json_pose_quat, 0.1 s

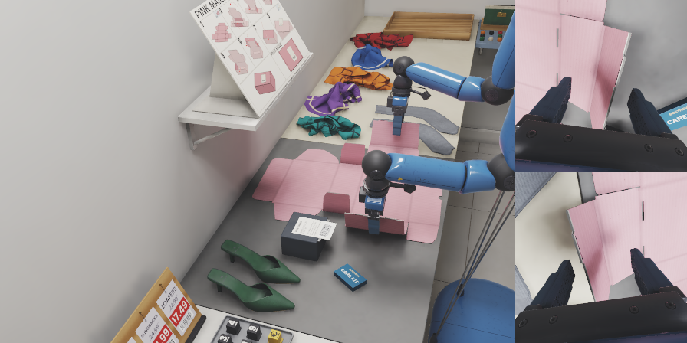R 450 -283 102, 0 23 -97, -5 97 23, 80. L 425 245 103, 1 -23 -97, -5 97 -23, 80. Base. Camera 227 1423 1076, 35 -75 -56, -92 -37 -9
{"right": {"position": [0.450, -0.283, 0.102], "rotation": [0.002, -0.024, 0.993, 0.114], "gripper": 0.080}, "left": {"position": [0.425, 0.245, 0.103], "rotation": [0.003, -0.027, 0.993, -0.117], "gripper": 0.080}, "base": [0.000, 0.000, 0.000]}

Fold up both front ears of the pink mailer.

{"right": {"position": [0.399, -0.282, 0.107], "rotation": [-0.001, -0.024, 0.993, 0.115]}, "left": {"position": [0.373, 0.239, 0.108], "rotation": [0.003, -0.026, 0.993, -0.118]}}
